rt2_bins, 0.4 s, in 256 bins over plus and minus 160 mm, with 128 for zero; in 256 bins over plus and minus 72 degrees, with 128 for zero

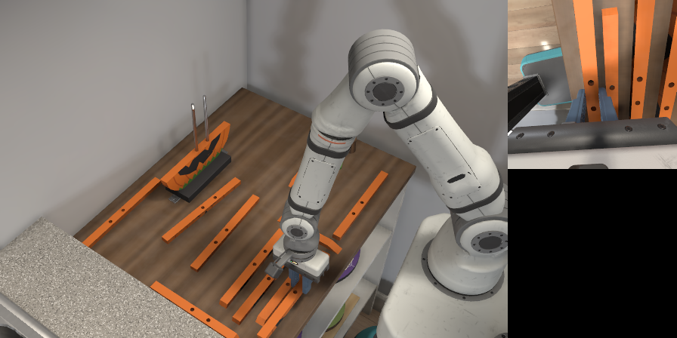R 354 140 38, -7 1 -100, 99 -13 -7, 19. Base. Camera 106 820 1168, 32 -60 -73, -88 -48 0

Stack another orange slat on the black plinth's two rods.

0 171 103 182 128 125 128 234 128 128 128
